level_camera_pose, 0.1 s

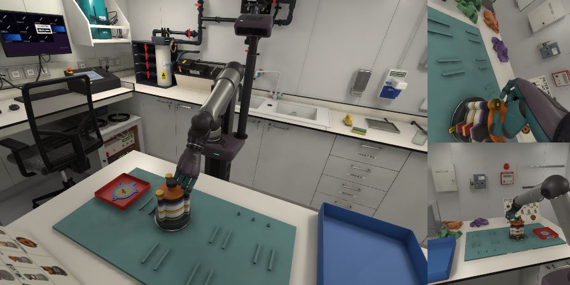R -72 488 563, -34 94 -2, 6 1 -100, 20, tips 16 22 106, 17 71 108, 6 43 74, -10 40 66, -21 39 60. Base. Camera 661, 3 47 88, 100 -6 0
R482622391466594498506501400020t500500500i500500500m500500500r500500500l500500500 B500500500

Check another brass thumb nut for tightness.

R478615389468594491529500404021
